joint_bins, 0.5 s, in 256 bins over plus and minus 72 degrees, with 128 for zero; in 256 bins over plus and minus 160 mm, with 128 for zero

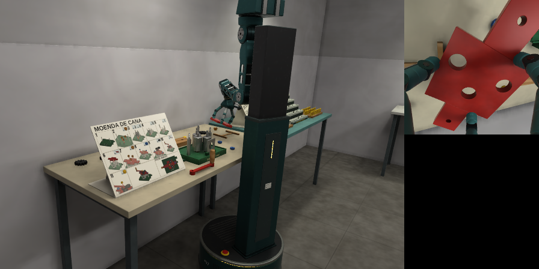R joints 10 -8 114 -23 -105 -96, 326 -41 126, 5 30 -95, 17 94 30, 114, tips 0 -57 153, 60 35 153, -59 34 152. Torso joints 839. Base. Camera -1232 1175 576, 80 -54 -27, -55 -83 4

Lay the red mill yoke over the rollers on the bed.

116 123 141 129 129 104 170 128 128 128 128 128 128 128 128 128 128 128 128 128
